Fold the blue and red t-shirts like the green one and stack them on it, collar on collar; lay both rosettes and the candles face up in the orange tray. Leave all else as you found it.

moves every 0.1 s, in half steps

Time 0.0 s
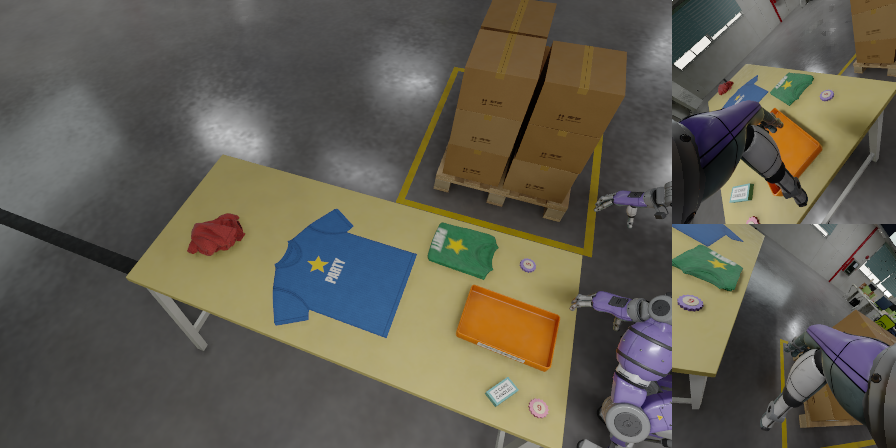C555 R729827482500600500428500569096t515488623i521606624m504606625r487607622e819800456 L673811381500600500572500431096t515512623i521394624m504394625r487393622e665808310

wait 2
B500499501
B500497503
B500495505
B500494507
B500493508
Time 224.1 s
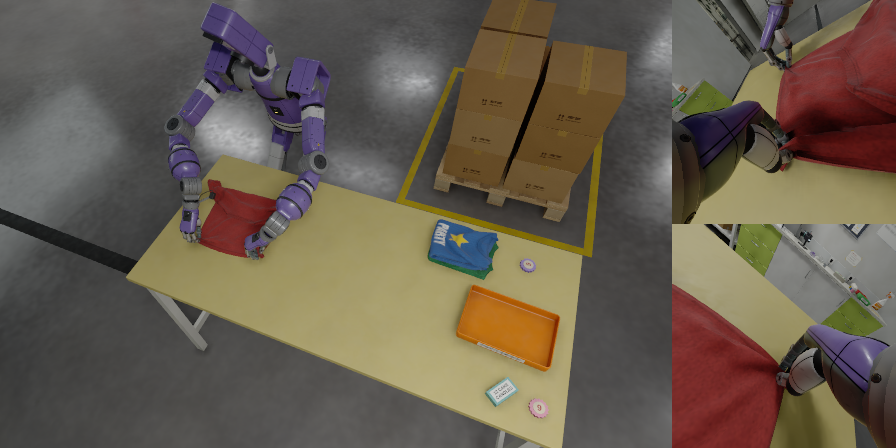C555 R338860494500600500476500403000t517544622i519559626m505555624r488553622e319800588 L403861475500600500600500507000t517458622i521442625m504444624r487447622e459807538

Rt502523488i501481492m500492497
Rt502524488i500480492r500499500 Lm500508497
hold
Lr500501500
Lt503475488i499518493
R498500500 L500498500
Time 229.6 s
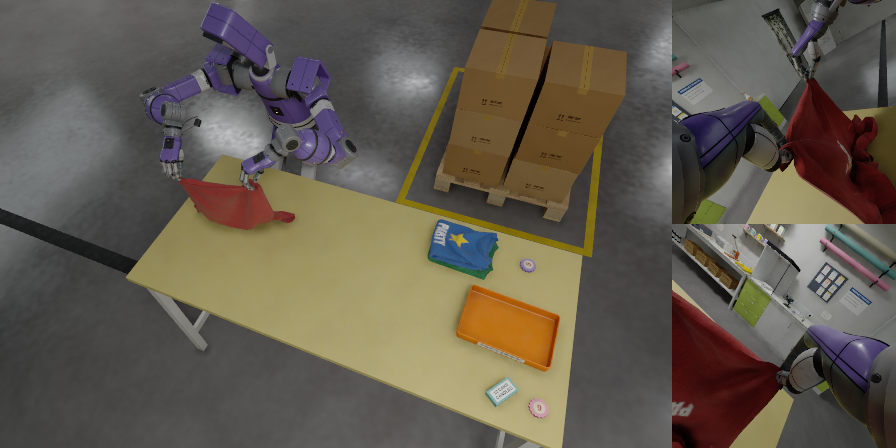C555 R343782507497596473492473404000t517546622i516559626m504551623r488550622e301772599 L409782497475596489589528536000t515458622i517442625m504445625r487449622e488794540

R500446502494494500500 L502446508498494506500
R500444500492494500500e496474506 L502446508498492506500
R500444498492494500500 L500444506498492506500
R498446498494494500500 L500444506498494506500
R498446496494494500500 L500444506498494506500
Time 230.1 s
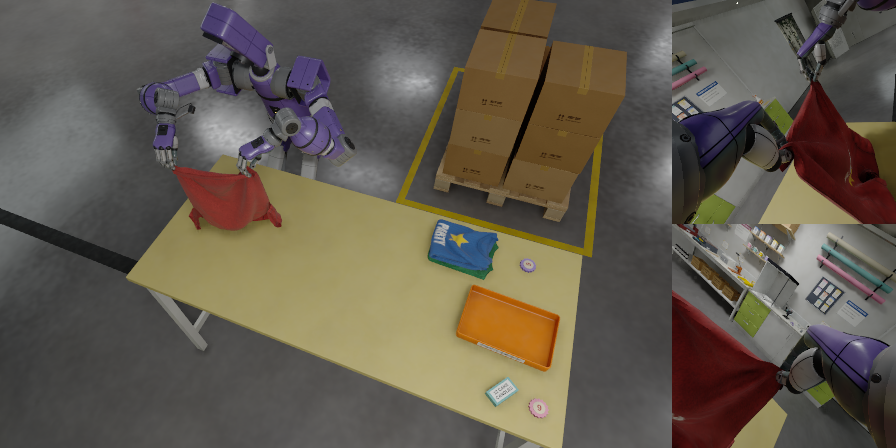C555 R342768507499594467497467406000t517546622i516559626m504551623r488550622e301765599 L409768499470594486585533541000t515458622i517442625m504445625r487449622e486788537

R498446492494494500500 L500448506498494506500
R499448490494494502500 L498448506498494506500
R497444488492494500500 L498446506498494506500
R495448486492494500500 L498448506498494506500
R495448484494494500500 L498448506496494506500
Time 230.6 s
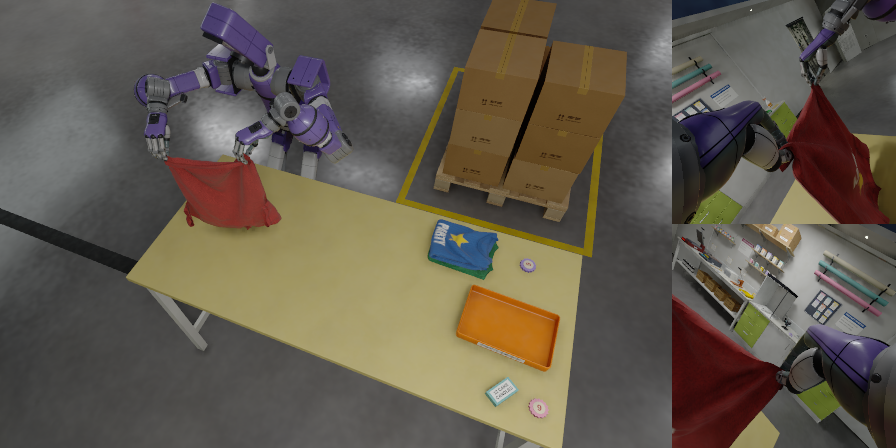C555 R342754504501592461503461408000t517546622i516559626m504551623r488550622e303760597 L408754500466592482581538544000t515457622i517442625m504445625r487449622e483781534

R497448482494494500500 L498448506496494506500
R495450480494494500500 L498450504498494506500
R495452478494494500500 L498450504498494506500
R495450478492496500500 L496450504496494506500
R495450478492494500500 L496450506496494504500
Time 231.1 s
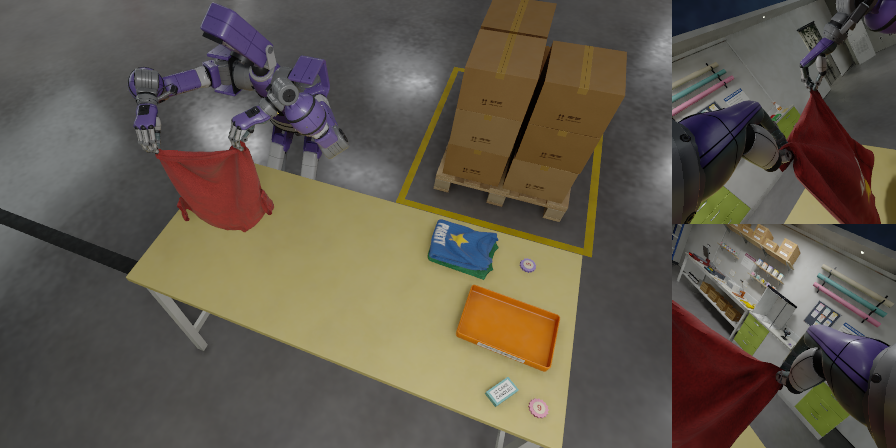C555 R341741498504590457507456410000t518546622i516559626m504551623r488550622e308755592 L407740501463590477577544547000t515457622i517442625m504445625r487449622e480773532

R495450476494494500500e521470487 L496452506498494504500e494480498
R493452476494494500500 L496452504498494506500e490466497
R495460480 L498460502498496504500
R497474486496498500500 L498472502498496502500
R498486492 L498486500
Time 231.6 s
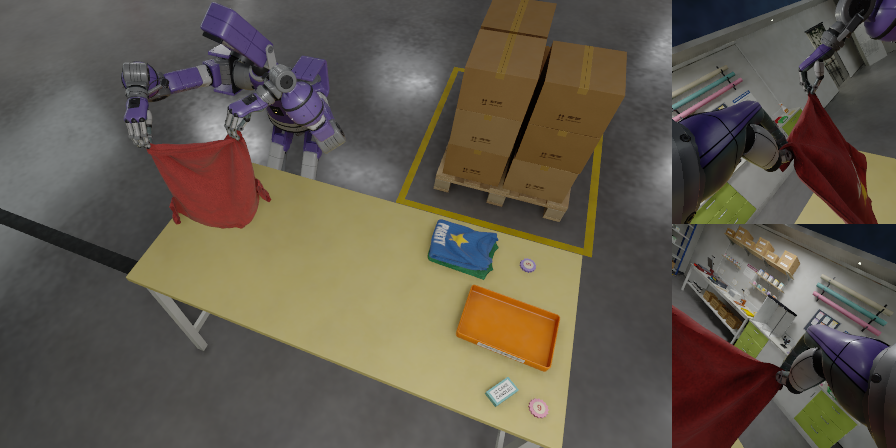C555 R340730493506588453511453412000t518546622i516559626m504551623r488550622e313748589 L406730502461588474573547550000t515457622i517442625m504445625r487449622e477765531

R498496498
hold
hold
hold
R500500500
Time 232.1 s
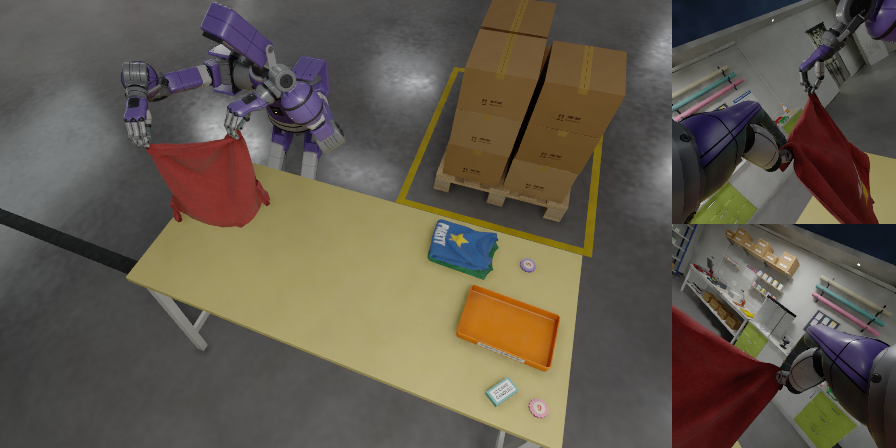C555 R340730493506588453511453412000t518546622i516559626m504551623r488550622e313748589 L406730502461588474573547550000t515457622i517442625m504445625r487449622e477765531

hold
hold
hold
hold
hold
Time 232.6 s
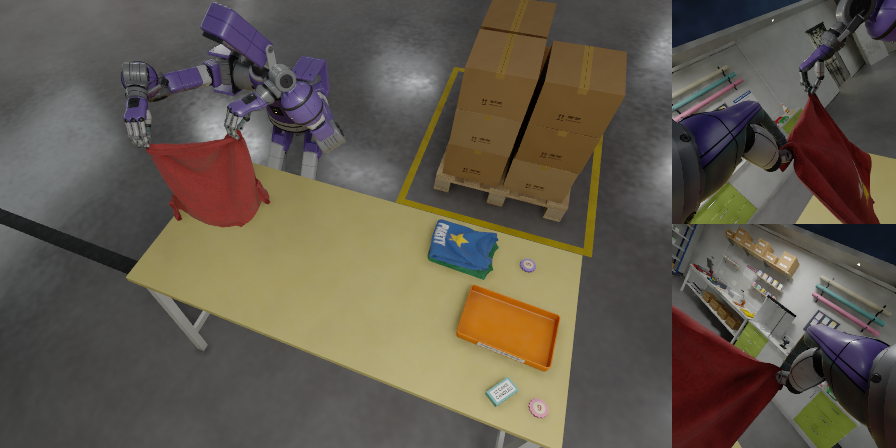C555 R340730493506588453511453412000t518546622i516559626m504551623r488550622e313748589 L406730502461588474573547550000t515457622i517442625m504445625r487449622e477765531

hold
hold
hold
hold
hold
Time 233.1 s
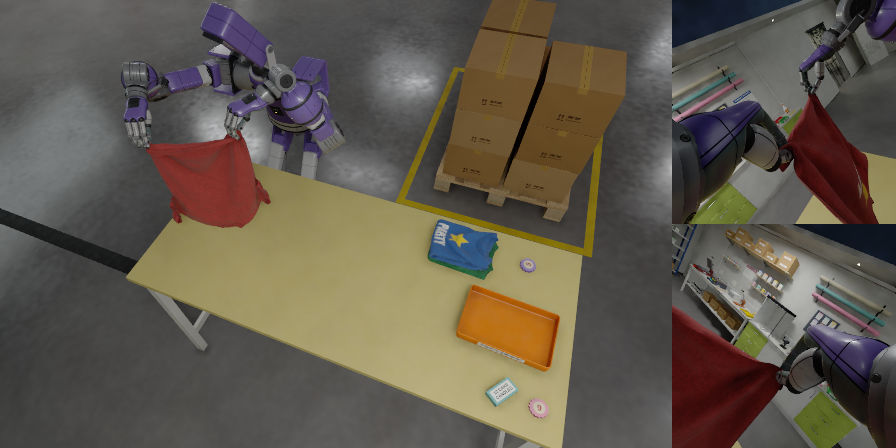C555 R340730493506588453511453412000t518546622i516559626m504551623r488550622e313748589 L406730502461588474573547550000t515457622i517442625m504445625r487449622e477765531

hold
hold
hold
hold
hold
hold
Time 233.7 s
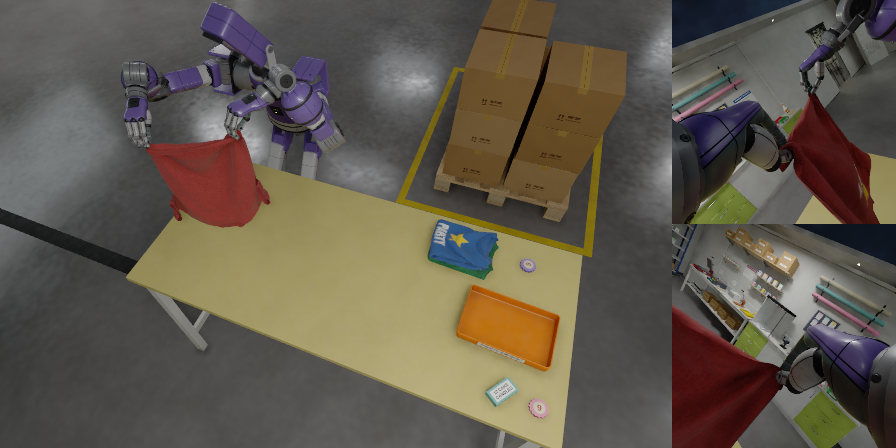C555 R340730493506588453511453412000t518546622i516559626m504551623r488550622e313748589 L406730502461588474573547550000t515457622i517442625m504445625r487449622e477765531

hold
hold
hold
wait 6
R498500500 L498500500
R494500502 L496500500500502500500 B500500502
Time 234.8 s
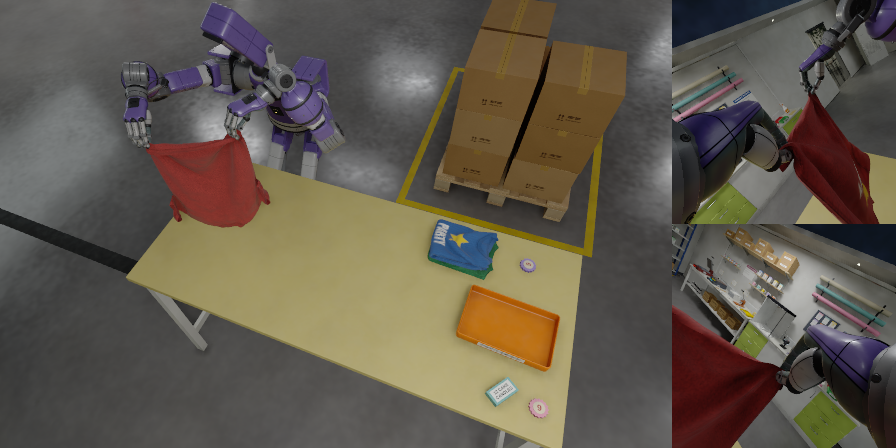C555 R340730493506588453511453412000t518546622i516559626m504551623r488550622e313748589 L406730502461588474573547550000t515457622i517442625m504445625r487449622e477765531

R492500504 L492500502 B500500504
R490500505500502500500 L490498501500502500500 B500500505
R486500507500504500500 L486498501500502500500 B499500506
R481500509 L484500501500504500500 B499500508
R479498511500504500500 L480500501500504502500 B499500510
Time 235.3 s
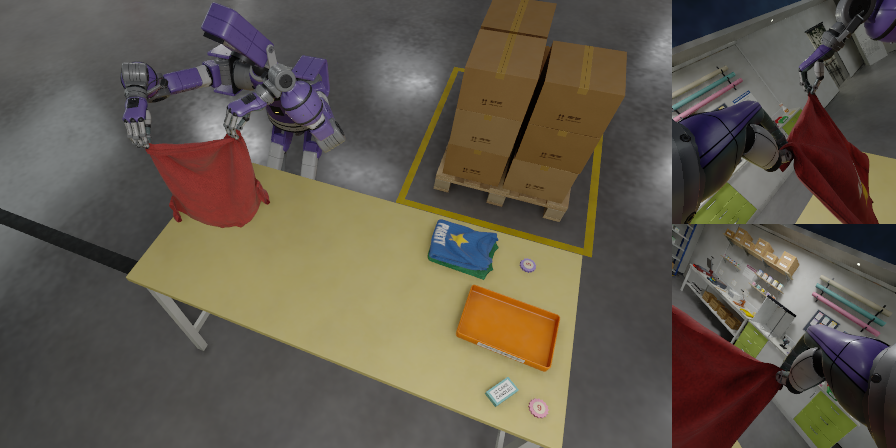C555 R339730493506588453511453413000t518546622i516559626m504551623r488550622e312749588 L406730502461588474573547549000t515457622i517442625m504445625r487449622e477764532

R477498511500504500500 L478500501500504502500 B499501511
R473500512502506500500 L476500499500504500500 B499501512
R471500514502506500500 L474500500500506500500 B499500513
R469500516500506500500 L470500502500506500500 B499500515
R465500516500506500500 L466500502500506500500 B499500517
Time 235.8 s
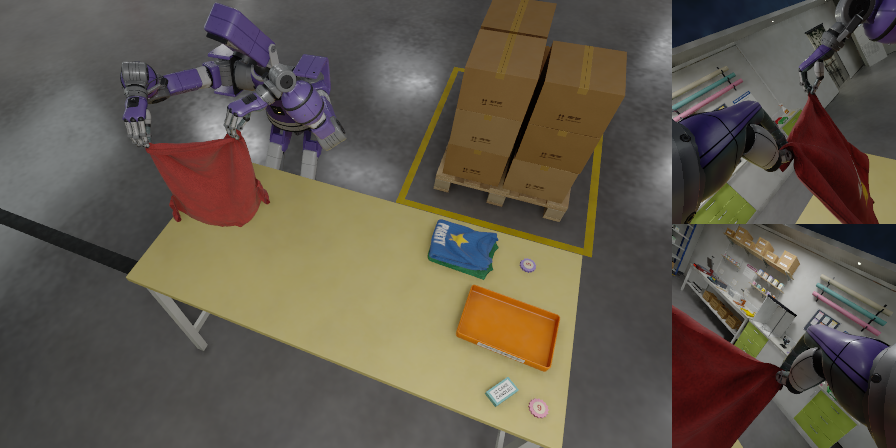C555 R339730493506588454510453412000t518546622i516559626m504551623r488550622e312749587 L406730502461588474573547549000t515457622i517442625m504445625r487449622e478764534

R465500516500506500500 L464498500500506500500 B499500517
R463498518500508502500 L464500500500508500500 B499500518
R459500522500508500500 L460500502500508500500 B499501519
R455500521500508500500 L460500502500508500500 B499501521
R455500521500508500500e476498529 L458500502500508500500 B499501522
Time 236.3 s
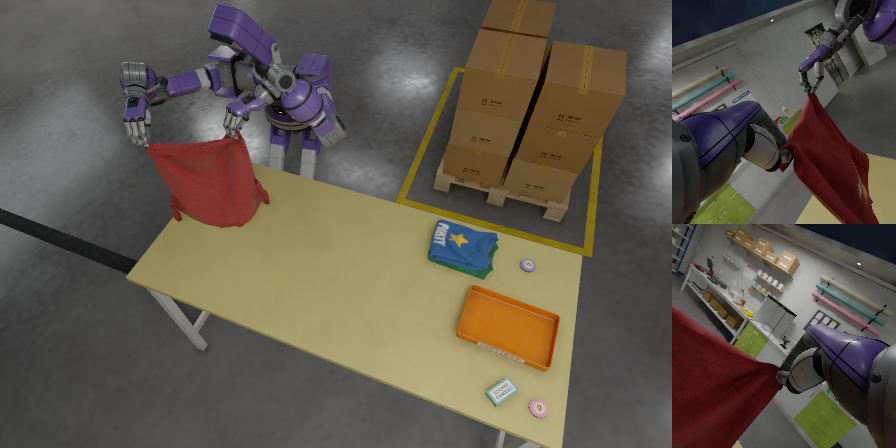C555 R339730493506588454511453412000t518546622i516559626m504551623r488550622e311751585 L406730502461589474573546549000t515457622i517442625m504445625r487449622e478763537

R455500521500508500500e476498529 L458500502498508502500 B498500522
R450498525500510500500 L454498503498508502500 B498500522
R450498527500510500500 L452498503500510500500 B498500523
R450502525500510500500 L452500501500510500500 B499501524
R449502523500510500500 L452500499500510500500 B499501525
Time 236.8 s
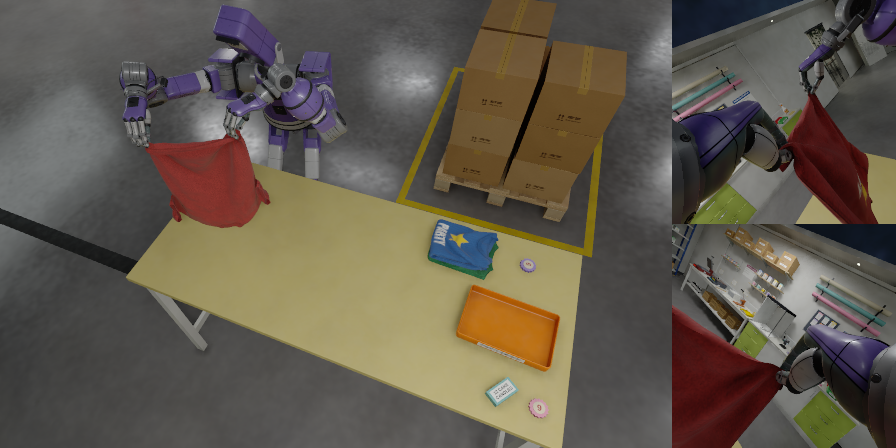C555 R339730493506588453510453412000t518546622i516559626m504551623r488550622e310752584 L406730502461588474573547549000t515457622i517442625m504445625r487449622e479762541

R448500525500510500500 L450500501500510500500 B498501525
R446500527502510500500 L450500503500510500500 B498501525
R444498529502510500500 L450498505500510502500 B498500525
R446498527500510500500 L450500503500510502500 B498500525
R446500525500510500500 L448502501500510500500 B498500526
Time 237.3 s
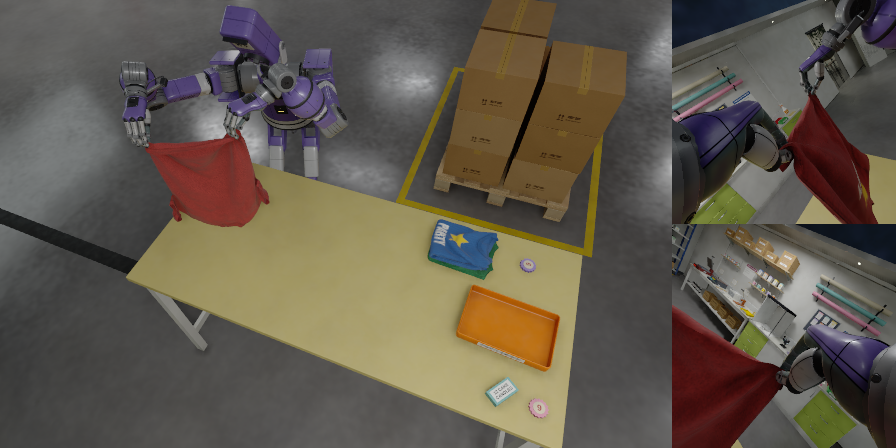C555 R339730493506588454511453412000t518546622i516559626m504551623r488550622e309753582 L406730502461588474573547549000t515457622i517442625m504445625r487449622e479760546

R446500525500510500500 L448500501500510500500 B499501526
R448500527500510500500 L450498501500510500500 B499501526
R448500525500510500500 L450500501500510500500 B498501525
R448500525500510500500e476498535 L450500503500510500500 B498500524
R446500527500510500500e476498535 L450500505498510500500 B498500524
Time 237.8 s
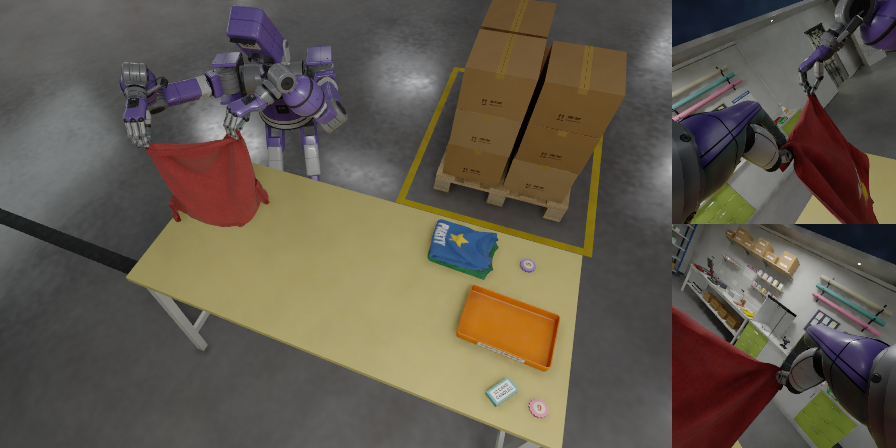C555 R339730493506588453511453412000t518546622i516559626m504551623r488550622e309755580 L406730502461589475574547549000t515457622i517442625m504445625r487449622e479758552

R448500525500510500500e480502527 L452500503498508502500 B498501524
R451502523502510502500 L454502499500508502500 B498501524
R455498523500510502500 L458500500500508500500 B499501523
R453498523500508500500 L456500501500508500500 B499500522
R453500521500508500500 L456498501500508500500 B499500521
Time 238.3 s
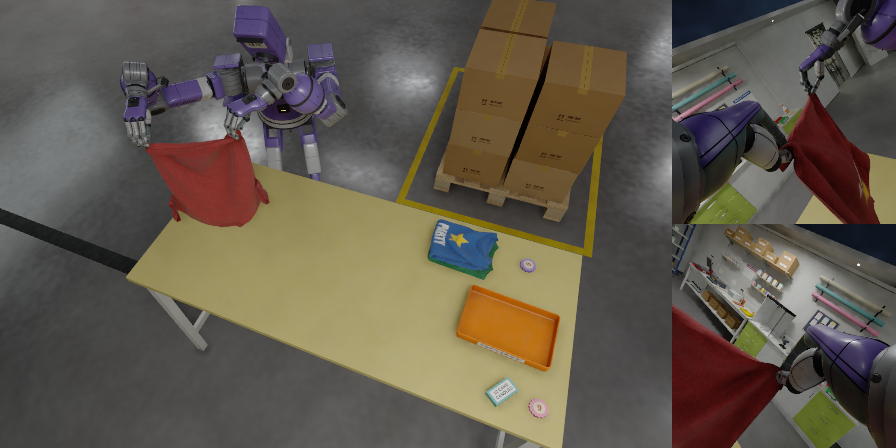C555 R339730493505588453511453412000t518546622i516559626m504551623r488550622e310756579 L406730502461588474573547550000t515457622i517442625m504445625r487449622e478756557

R457502520500508500500 L458498502500508500500 B498500520
R459500520500508500500 L462498502500508500500 B499501520
R463500520500508500500 L466500502500508500500 B499501519
R465498518500508500500 L466500502500508500500 B499500517
R467500516502506500500 L468500500500506500500 B499500516
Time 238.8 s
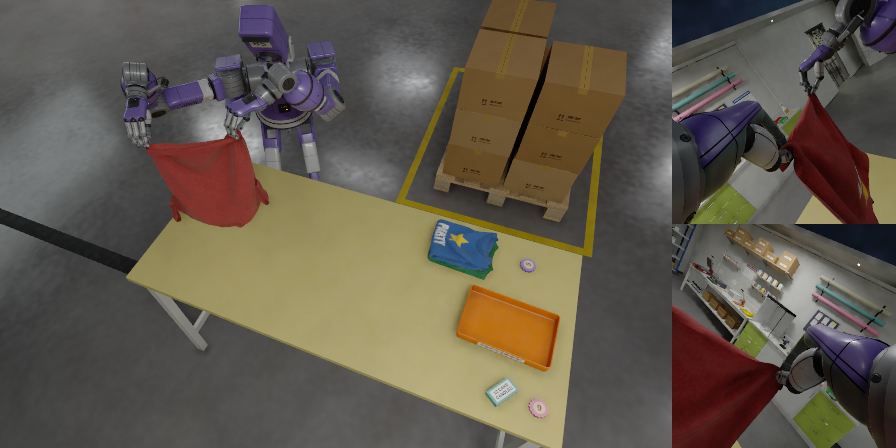C555 R339730493505588453510453412000t518546622i516559626m504551623r488550622e311758577 L406730502461588474574547549000t515457622i517442625m504445625r487449622e477753561

R467500516500506500500 L468500502500506500500 B499500515
R471500514500506500500 L472500500 B499501514
R475500513500504500500 L478500501500504502500 B499501512
R477498511500504500500 L480500501498504502500 B499500511
R479500509500504500500 L482500501500504500500 B499500510
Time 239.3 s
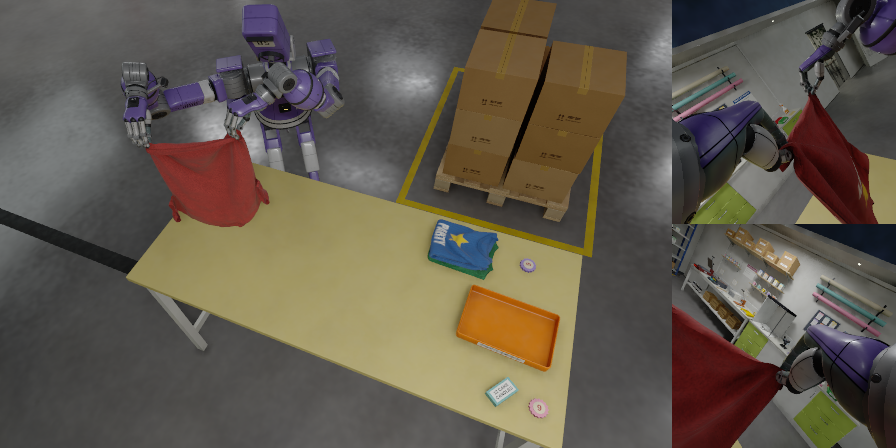C555 R339730493506588453511453412000t518546622i516559626m504551623r488550622e312758576 L406730502461588474573547549000t515457622i517442625m504445625r487449622e476752564

R482500507 L482500499 B499500508
R488500507500502500500 L486498501500502500500 B500500506
R490500505 L490498501 B500500505
R492500504500502500500 L494500500500502500500 B500500504
hold
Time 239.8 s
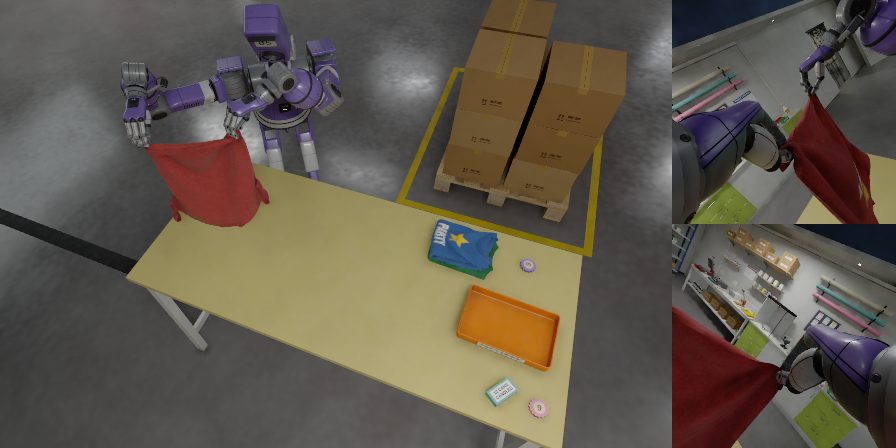C555 R339730493506588453511453412000t518546622i516559626m504551623r488550622e312759576 L406730502461588474573547550000t515457622i517442625m504445625r487449622e475751566

L498500500
hold
R500500500
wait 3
R502500498
R508500492500496500500 L504500508500498500500
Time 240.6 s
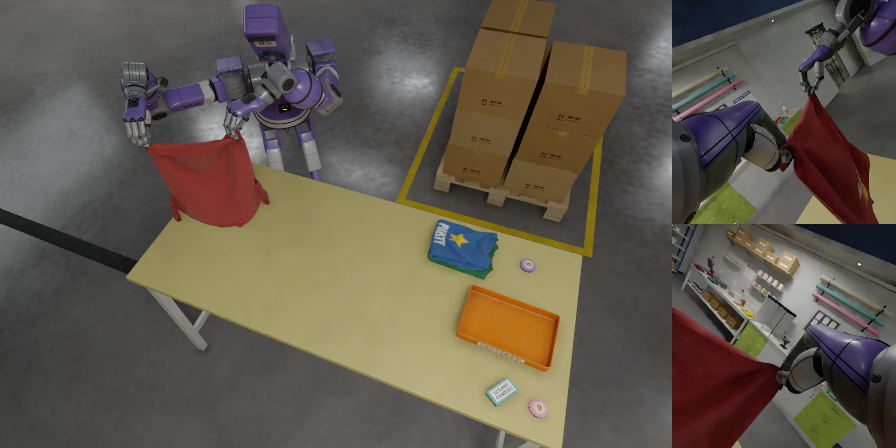C555 R339730493506588453511453412000t518546622i516559626m504551623r488550622e312759576 L406730502461588474573547550000t515457622i517442625m504445625r487449622e475751566

R517500487500494500500 L509500517500494500500e524504499
R525500479502490500500 L514500527500490500500e544504503
R534500472502486500500 L518500535500490498500e552498507
R540502468502484500500 L518502539502490498500e551496511
R540502470500486500500 L516502537502488500500e544496509
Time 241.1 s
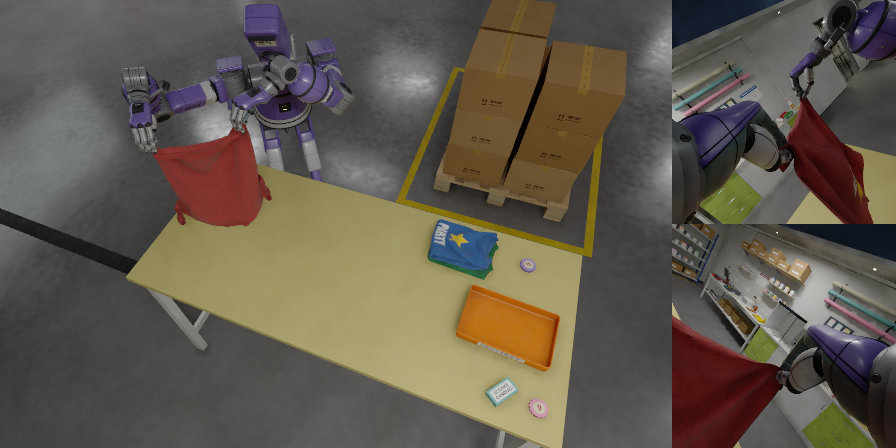C555 R348731486511589456521455413000t518546622i516559626m504551623r488550622e316757570 L410731510464589471569546556000t515457622i517442625m504445625r487449622e485752567

R540502470500486500500 L514502537502488500500
R540500472500484500500 L514500535500488498500
R542502474500484500500 L514502533502488498500
R543504476500486500500 L512502531502488498500
R543504478502486500500 L510504529502490498500
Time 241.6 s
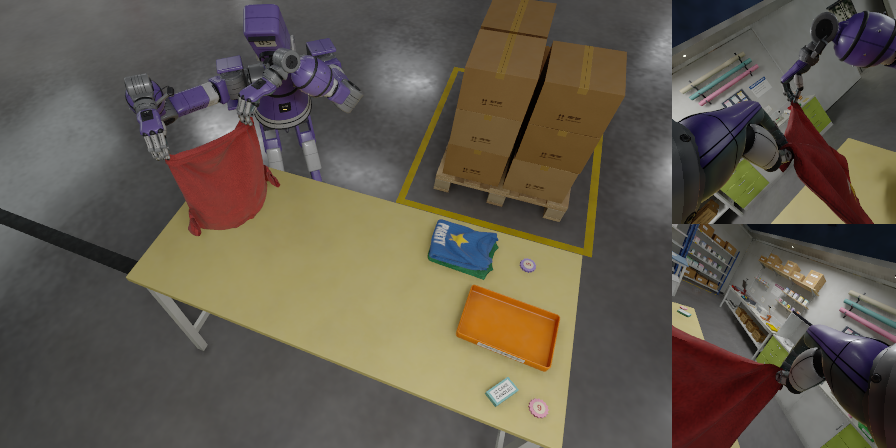C555 R359731479516589458532455417000t518546622i516559626m504551623r488550622e322756563 L413731518469589468563545564000t515457622i517442625m504445625r487449622e493752569

R545504479502486500500 L508504527500490500500
R545502481500486500500 L509504525500490500500
R545504483500486502500 L507504524502488498500
R547504483500486502500 L505502524502488498500
R547506483502486500500 L503504524502490500500
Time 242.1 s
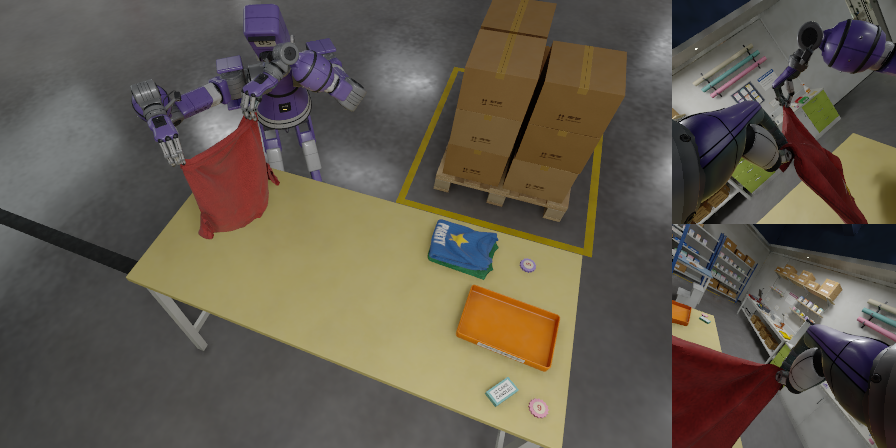C555 R371732475521590461543456421000t518546622i516559626m504551623r488550622e330755557 L415732525472590465556544570000t515457622i517442625m504445625r487449622e496751570

R547506485502486500500 L503506522502490500500
R547506485500486500500 L501506520502490498500
R545506487500488500500 L499506520502490498500
R547506487500488500500 L497506520500490498500
R549506489500488500500 L497506518500490498500
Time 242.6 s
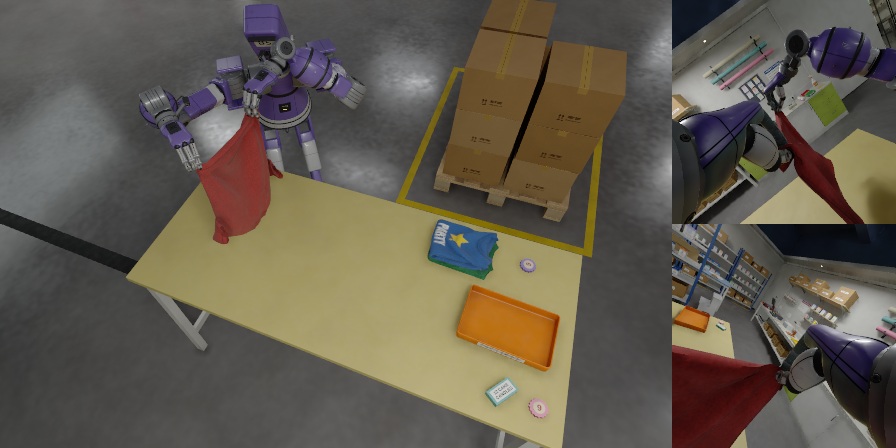C555 R383734471525590465552457427000t518546622i516559626m504551623r488550622e337754552 L415734530477590464550543575000t515457622i517442625m504445625r487449622e497749571

R547508489502488500500e525492487 L495506516502490500500
R539506492502490500500 L495506514502492500500
R526504496500492500500 L495504510
R514502499 L498504504500498498500
hold
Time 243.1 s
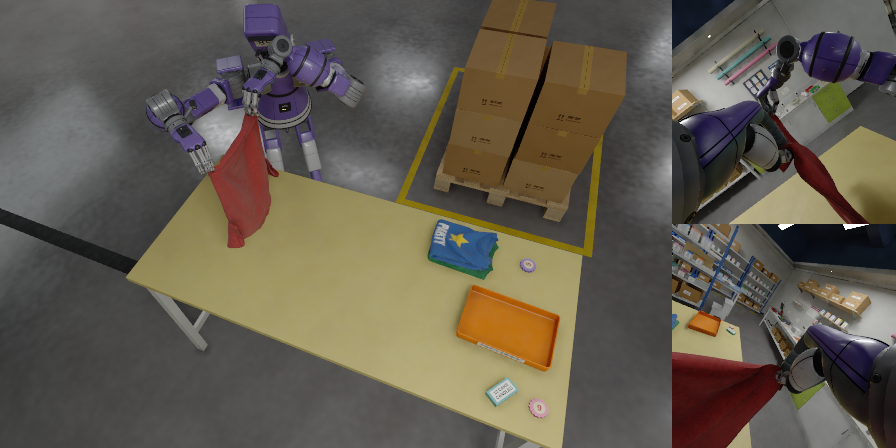C555 R391735470527591467557458430000t518546622i516559626m504551623r488550622e342753550 L415735532479591464546542578000t515457622i517442625m504445625r487449622e496748571

R500500500
hold
hold
R508506496 L508506498
R516516493502500502500 L516516495502500500500
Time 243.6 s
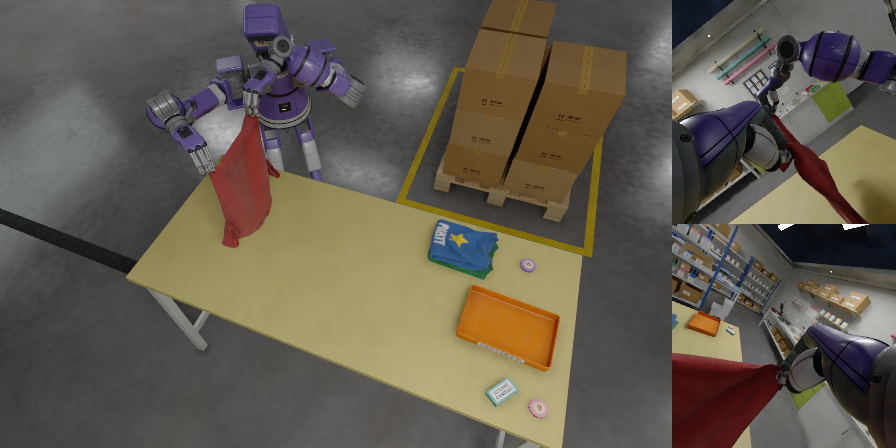C555 R392736469527591467557458430000t518546622i516559626m504551623r488550622e342754549 L415736532479591464546542578000t515457622i517442625m504445625r487449622e497748571

R529528490 L527526490
R535534488504500502500 L533534486504500498500
R539538486504500502500 L537538486
R539536486502500502500 L539538486504500498500
R537536486502500504500 L539538486504500498500
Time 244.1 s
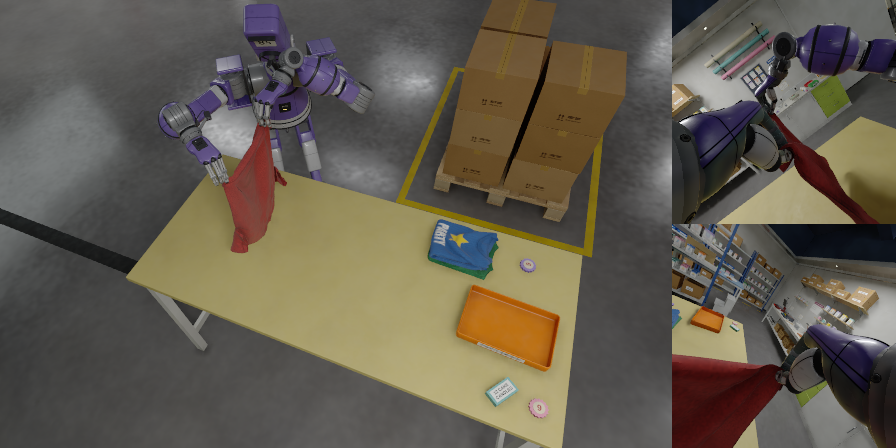C555 R401745466525592470558461429000t518546622i516559626m504550623r488550622e346757547 L424745529480592466547539579000t515458622i517442625m504445625r487449622e504756572

R537538486 L537536486504500498500
R537538486504500502500 L537538486504500496500
R537538486504500502500 L537538484
R539536484504500502500 L537538484504500498500
R537536486 L537536486504500498500
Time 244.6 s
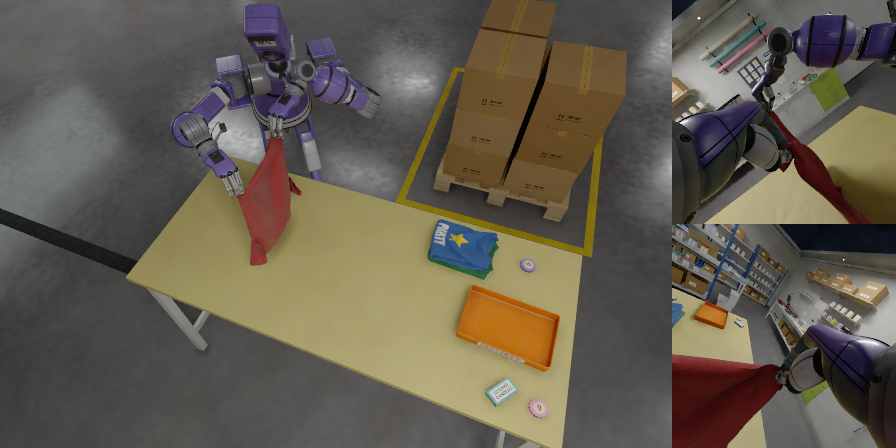C555 R411755462523594473559465428000t518546622i516559626m504550623r488550622e351760544 L434755525482593470548535580000t515458622i517442625m504445625r487449622e511764575

R537538486502500502500 L537536486504500498500
R537538486504500502500 L537536486504498498500e527520518
R539538486504500504500 L537538486504498498500
R537536486 L537538486502500498500
R537536486502500502500 L537536486502500498500
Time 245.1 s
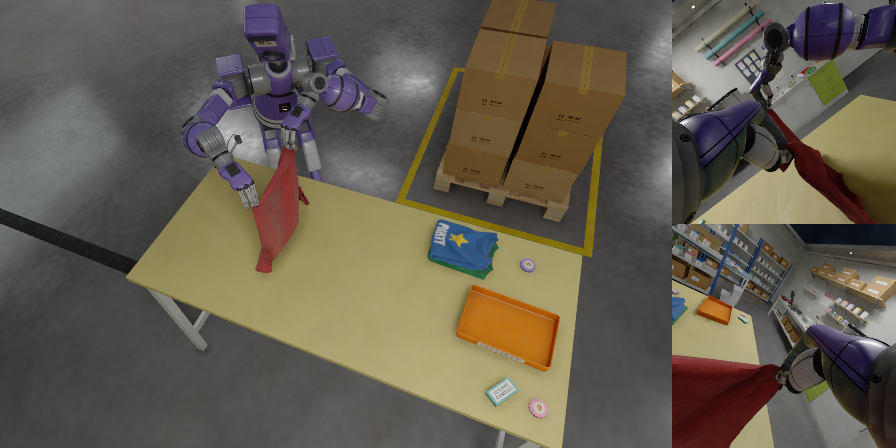C555 R420765459520595475560468427000t518546622i516559626m504550623r488550622e358763542 L444765521483595472548533582000t515458622i517442625m504445625r487449622e518771580

R537538486504500502500 L537536486504500498500
R539538486e528504494 L537536486504500498500
R539538486502500502500 L537538484504500498500
R537536486502500502500 L537538486504500496500
R537536486504500502500 L537536486
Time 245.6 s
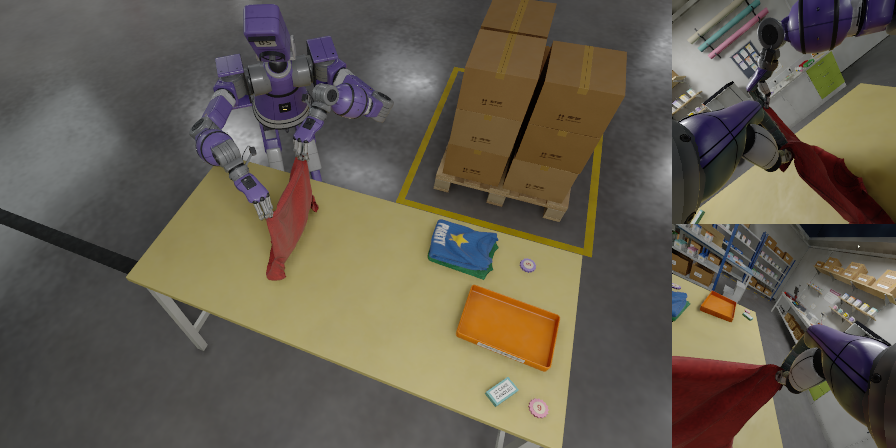C555 R430775455519596478561471426000t518546622i516559626m504550623r488550622e367764540 L454775518486596476549528583000t515458622i517442625m504445625r487449622e523777584

R537538486504500504500 L537538486502500498500
R537536486 L537536486504500498500
R529528490502500502500 L529528490
R521520491 L520520493
R510510495 L510512497
